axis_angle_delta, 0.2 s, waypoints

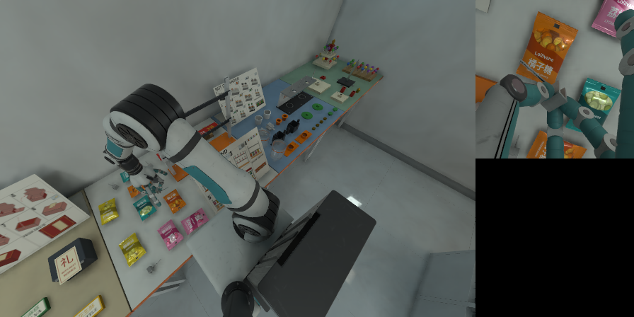R 497 210 145, -24 -5 -97, 52 84 -17, 11, tips 0 -15 145, 89 -29 145, 7 10 146, -7 11 146, -89 -29 145. Base. Camera -5 139 863, 42 -39 -82, -68 -73 0

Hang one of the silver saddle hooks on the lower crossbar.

position: 0.0 0.0 0.0; gripper: 0.0; thumb: 0.0 1.5 -0.9; index: 0.0 0.0 0.0; middle: -0.5 -1.2 -0.7; ring: 0.5 -1.2 -0.7; little: 0.0 0.0 0.0
base: -4.3 -2.6 -0.1
